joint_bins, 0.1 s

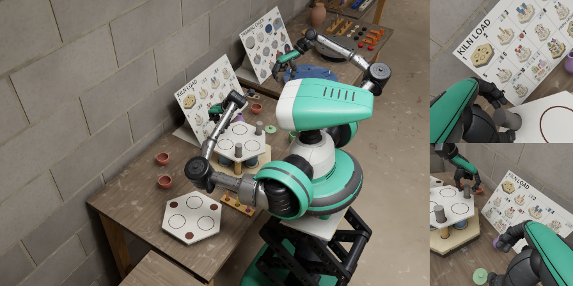R joints 69 111 -44 102 139 -79 -26, 375 -423 299, -17 30 -94, 86 50 0, 42, tips 15 18 125, 23 75 126, 6 75 125, -10 40 66, -21 39 59. L joints 90 11 -69 101 47 -96 63, 499 -97 207, -1 0 -100, -97 26 1, 42, tips 15 -18 124, 24 -75 125, 6 -75 126, -10 -40 62, -22 -40 55. Torso joints 187. Base. Camera -230 993 1322, 42 -60 -68, -82 -57 -1

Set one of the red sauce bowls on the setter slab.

128 128 128 128 128 128 128 111 128 128 128 128 128 128 128 128 128 128 128 128 128 128 128 136 130 126 127 136 130 129 171 128 132 128 128 124 128 128 123 128 128 128 128 128 128 128 128 128 128 128
